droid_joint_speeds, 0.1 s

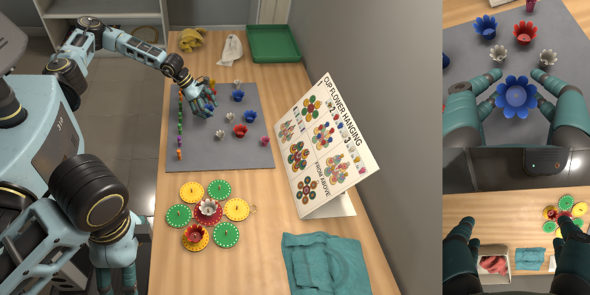R joints 157 66 -120 110 -55 112 134, 352 -299 363, 0 0 -100, 0 100 0, 112, tips 19 -66 131, 19 66 131, -19 66 131, -19 -66 131. L joints 96 96 -112 117 -100 37 -87, 487 384 84, 61 -21 -77, -33 -94 0, 38, tips 19 27 131, 19 -27 131, -19 -27 131, -19 28 131. Torso joints 649. Base. Camera 491 -485 881, 4 65 -76, 100 -2 3

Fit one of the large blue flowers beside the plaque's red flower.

[0.00, 0.00, 0.00, 0.00, 0.00, 0.00, 0.00, 0.00, 0.000, 0.000, 0.000, 0.000, 0.000, 0.000, 0.000, 0.000, 0.000, 0.000, 0.000, 0.000, -0.02, -0.41, 0.14, 0.22, -0.23, 0.12, 0.45, 0.66, 0.000, 0.000, 0.000, 0.000, 0.000, 0.000, 0.000, 0.000, 0.000, 0.000, 0.000, 0.000, 0.000, 0.000, 0.000, 0.00]
